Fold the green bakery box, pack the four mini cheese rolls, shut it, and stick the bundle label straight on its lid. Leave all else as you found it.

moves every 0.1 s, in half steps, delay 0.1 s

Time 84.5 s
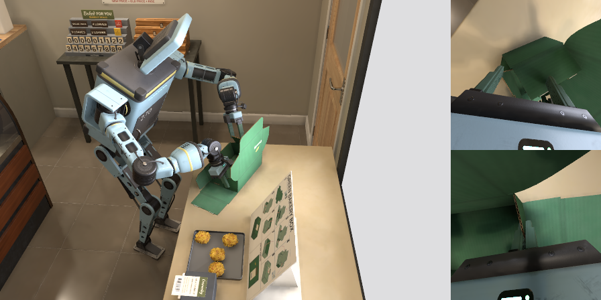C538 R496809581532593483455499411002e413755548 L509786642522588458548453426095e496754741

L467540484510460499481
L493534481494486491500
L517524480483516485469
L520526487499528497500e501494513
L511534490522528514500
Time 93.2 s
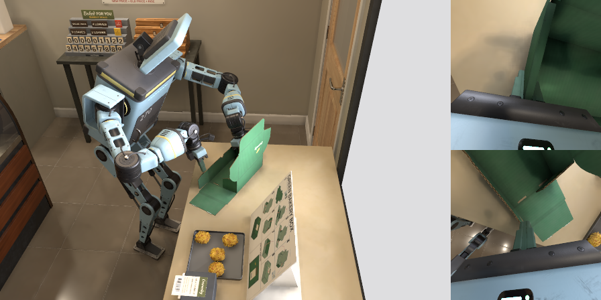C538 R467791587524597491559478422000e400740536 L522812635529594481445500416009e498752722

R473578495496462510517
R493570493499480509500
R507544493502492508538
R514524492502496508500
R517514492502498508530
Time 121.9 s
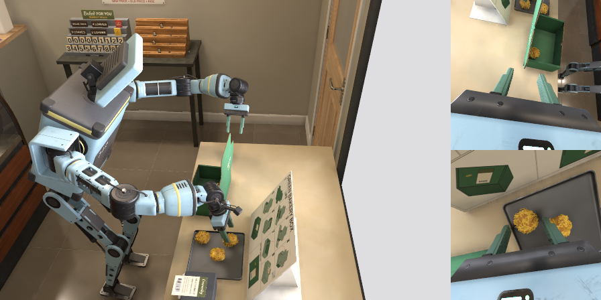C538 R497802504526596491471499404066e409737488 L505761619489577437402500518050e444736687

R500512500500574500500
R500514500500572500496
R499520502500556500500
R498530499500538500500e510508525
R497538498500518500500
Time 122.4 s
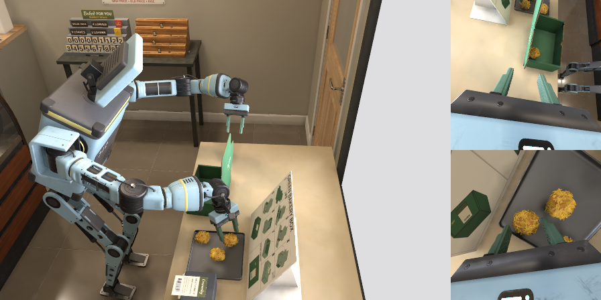C538 R497806504516596478420500440062e414740497 L505760619489577437402500518050e444736687

R498538496500506500482
R498526499
hold
hold
hold
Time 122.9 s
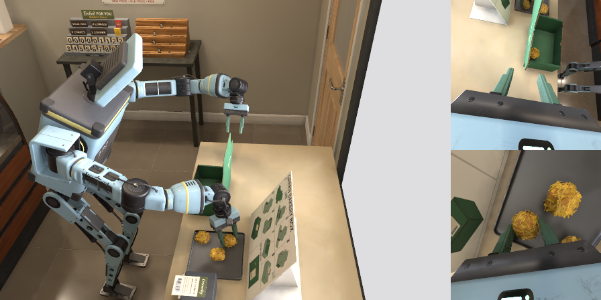C538 R497812504515596476415501448050e415742499 L505760619489577437402500518050e444736687

hold
hold
R497484501500498500496
R494456501
R476424501500494500500
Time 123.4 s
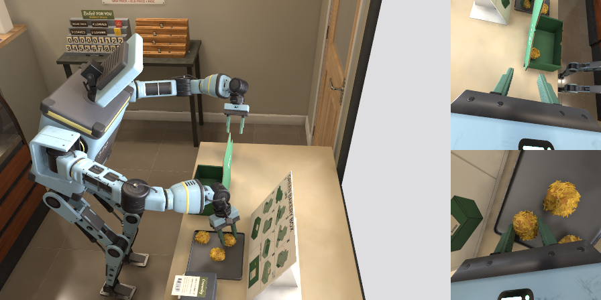C538 R496810504515596476415500447046e415742499 L505761619489577437402500518050e444736687

R452410505502488501500
R434418503502474501500e448452420
R418440503501454503500
R418462503501440503500
R432478507501432503500
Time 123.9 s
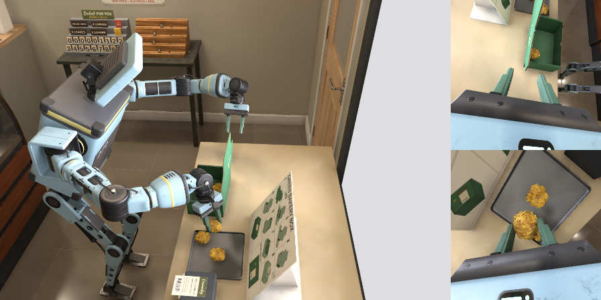C538 R480790504520596481431500427046e403731480 L505760619489577437402500518050e443736687

R460484541502436501500
R492492596501446503500e518492513
R515498642501458503500e559494553 Le502496501
R526500662501466503500e576500578
R528506659501478503500e576506593
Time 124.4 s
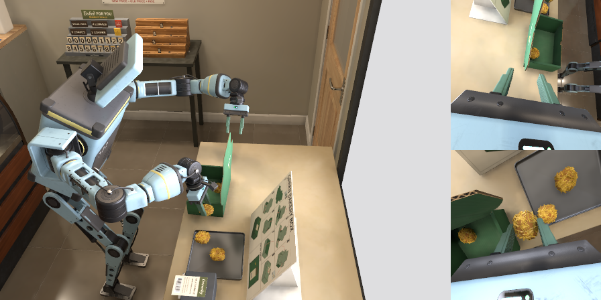C538 R476787527524597493475500403046e401729478 L505760619489577437402500518050e444736687

R525524645501490503500e571516601
R522542611e548524582
R514570563e525536554
R510584525e508544529
R506586506e501546517
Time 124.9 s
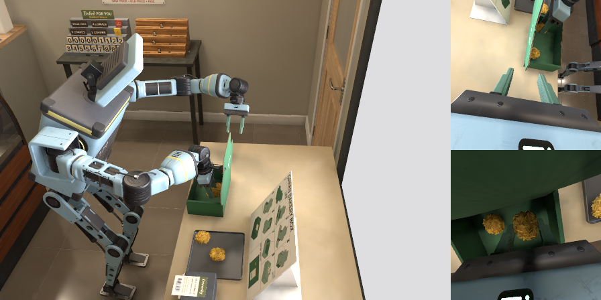C538 R481799557523597495483499402046e417734501 L505761619489577437402500518050e444736687

R503572499e498536511
R500548500
R500522500501500498518
R500508500
hold
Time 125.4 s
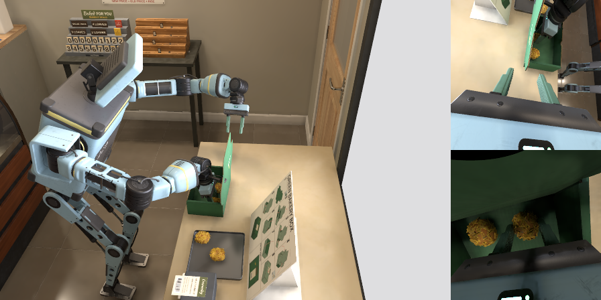C538 R481813558524597496483500401057e417743504 L505760619489577437402500518050e444736687

hold
hold
hold
R498480499
R497454498
R493420496
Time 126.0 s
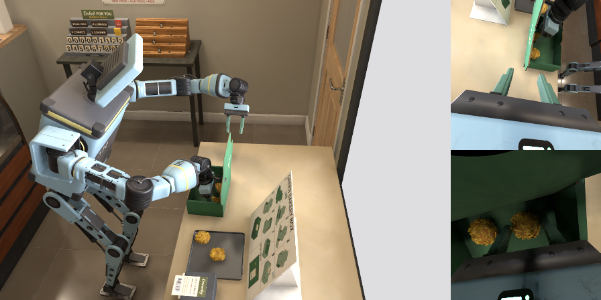C538 R481810557524597496483500402064e417742503 L505761619489577437402500518050e444736687

R487400487499500502506e495444473
R481410459500500504500
R475434427501500506500
R470462387502500508500
R470482356501500510500e433486408
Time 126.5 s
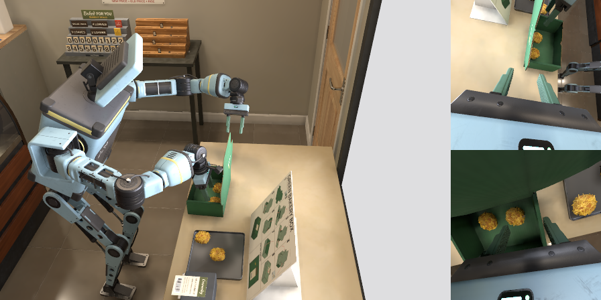C538 R476789546521598496483500402070e413731493 L505761619489577437402500518050e444736687

R475496345e428490415
R487502348e430498430
R508510359e449504454
R526522372e472508477
R546542392500500500500e501518503
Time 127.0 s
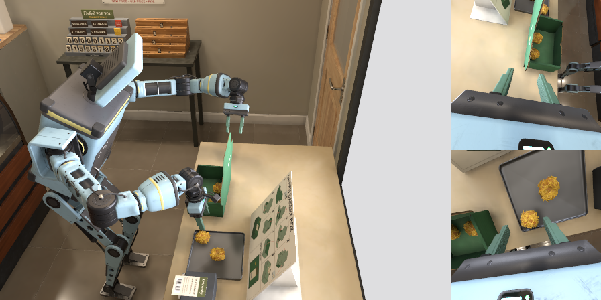C538 R474789505517598497483500402070e396729473 L505761619489577437402500518050e444736687

R560550412e524522522
R547552440
R530538464
R514520485
hold
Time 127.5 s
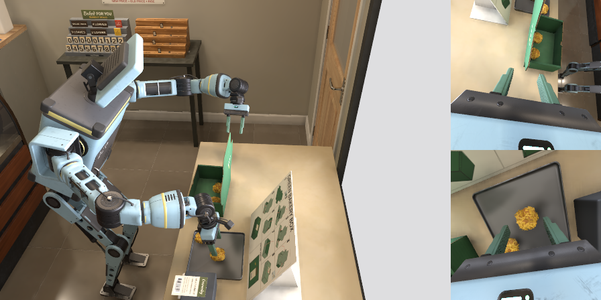C538 R485800487516599497483500402070e400735476 L505760619489577437402500518050e444736687

hold
hold
hold
hold
R497514498500498500500
R492530495500494500492
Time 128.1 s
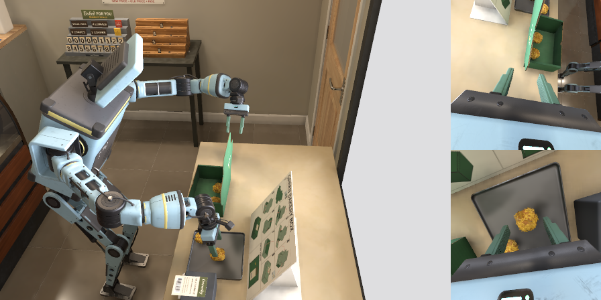C538 R485801487517599497483500402070e400735477 L505760619489577437402500518050e444736687

R493544496
R497546498
R500540500
R500528500
R500516500
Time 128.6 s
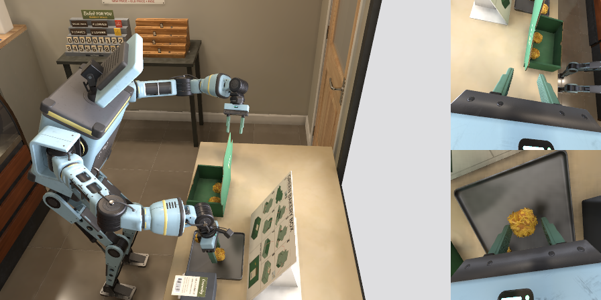C538 R484811486517599497485500401062e399740477 L505761619489577437402500518050e444736687

R500506500
hold
R500498500500498500484
hold
hold
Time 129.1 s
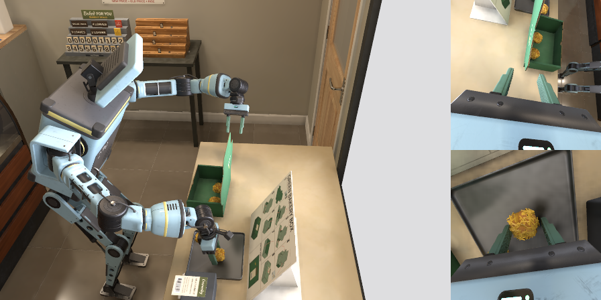C538 R484813486517599497486500401054e400741478 L505760619489577437402500518050e444736687

hold
R500500500500500500493
hold
hold
hold
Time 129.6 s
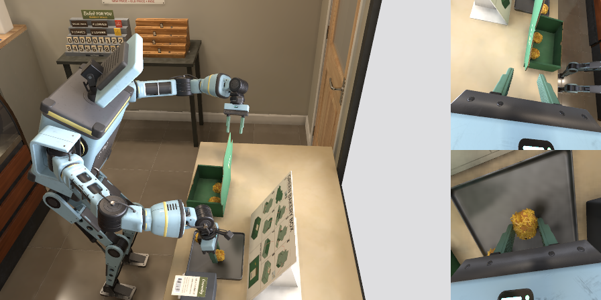C538 R484813486517599498486500401046e399741478 L505760619489577437402500518050e444736687

R500476500500500500490
R499448506
R491424522e487458483
R490448524500500500503
hold
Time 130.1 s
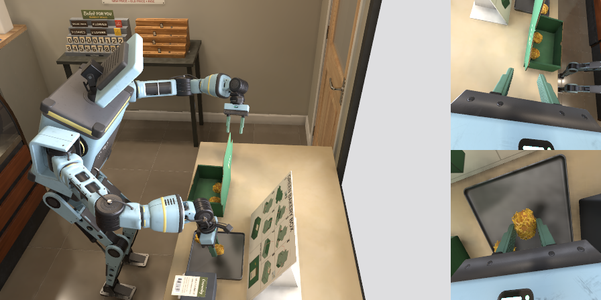C538 R483803488517598497486500401041e398736476 L505760619489577437402500518050e444736687

R499504502
hold
hold
R498500499500500500513
R497500498500500500525
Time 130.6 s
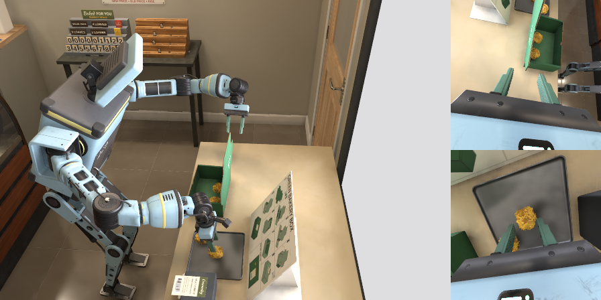C538 R483801490517598497486500401045e398735475 L505761619489577437402500518050e444736687

R497500498
hold
R498500499
hold
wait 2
R498516499
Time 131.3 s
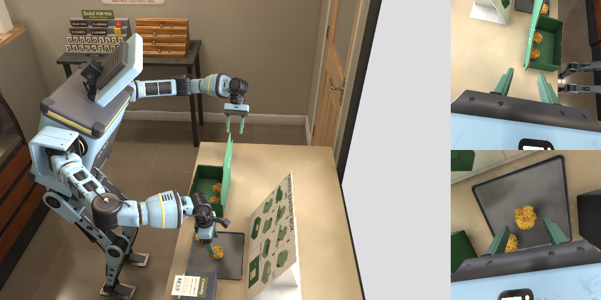C538 R482801489517598497486500401070e397735475 L505760619489577437402500518050e444736687

R497532498500500500492
R497544498
R500546500
R500540500
R500528500
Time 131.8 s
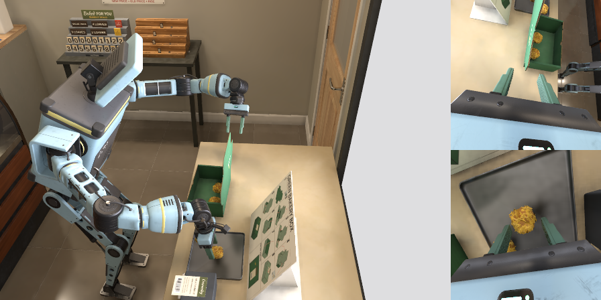C538 R481809489517599497486500401062e397739475 L505760619489577437402500518050e444736687

R500514500
hold
hold
R500500500500500500484
hold
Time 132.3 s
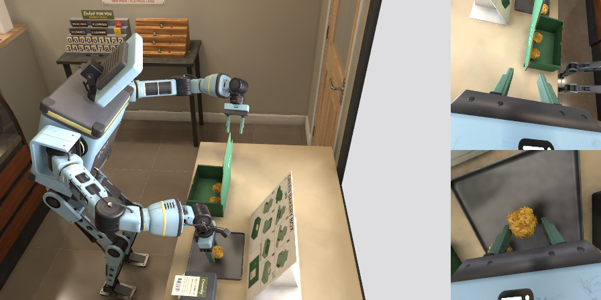C538 R481813489517598497486500401062e398741476 L505760619489577437402500518050e444736687

hold
hold
hold
hold
R500476500
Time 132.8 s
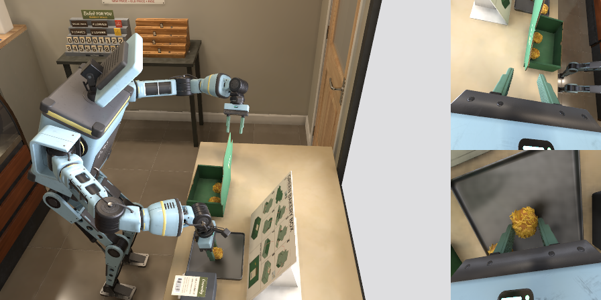C538 R481813489517598498486500401047e398741476 L505760619489577437402500518050e444736687

R498448503
R491418525e491460485
R480406551e489454484
R463420581e488462485
R449450607e495476492
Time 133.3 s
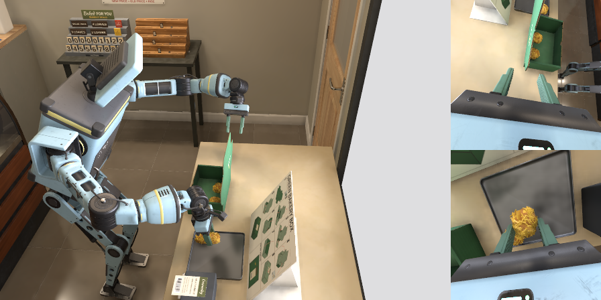C538 R478795496518598497486500401047e396734473 L505760619489577437402500518050e444736687

R438468624501500503500e505486503
R434478636e516490512 L500500500
R449486641e536494532
R469496639e554500550
R495498643e571502575
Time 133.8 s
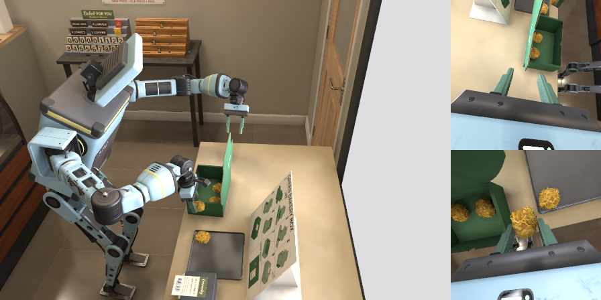C538 R463788532518598497486500401047e399729475 L505760619489577437402500518050e443736687

R512506647e577508596
R521508650e576508612
R522514646e566510617
R519520623502498501500e549514606
R516524595e531516586
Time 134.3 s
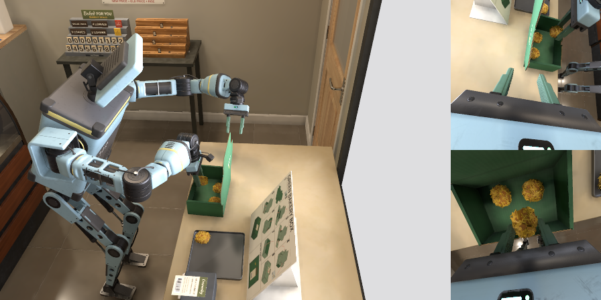C538 R467790571517598497486500401047e418731502 L505761619489577437402500518050e444736687

R510550559500500500500e516528557
R508576529e505540534
R508584510e498544518
R505576503e495540511
R500558500e496530507
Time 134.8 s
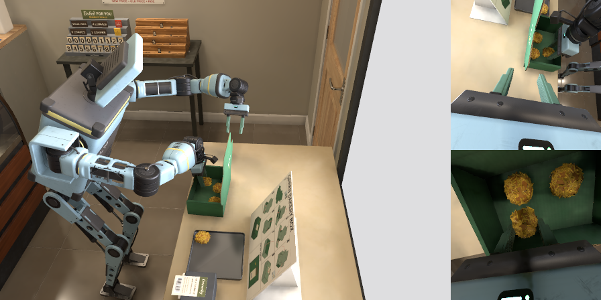C538 R469807583517599497486499401047e422739517 L505761619489577437402500518050e444736687

R500534500501500498517
hold
hold
R500500500
hold
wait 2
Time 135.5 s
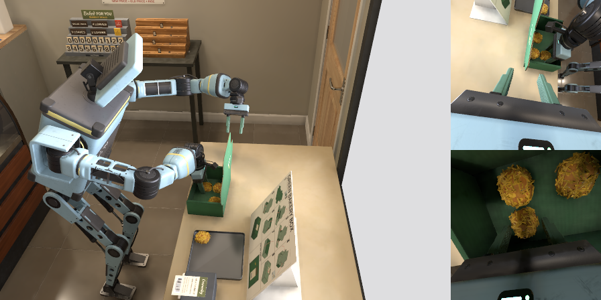C538 R469813583518598498487500401064e421744518 L505761619489577437402500518050e443736687

R498478499
R496454500
R493420496
R490400486e502444475
R487410464
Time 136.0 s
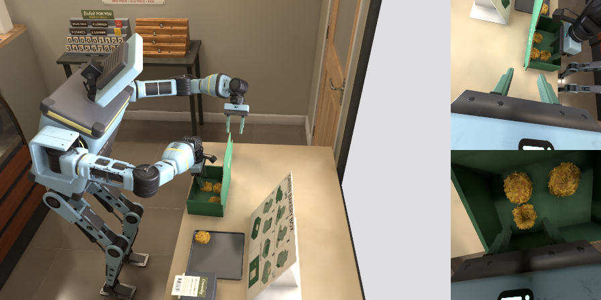C538 R468800582518598498486500401064e422739516 L505761619489577437402500518050e444736687

R486440437499500502506
R489468394
R489482359e446486386
R491490338e431488381
R494496336500500500500e423494393
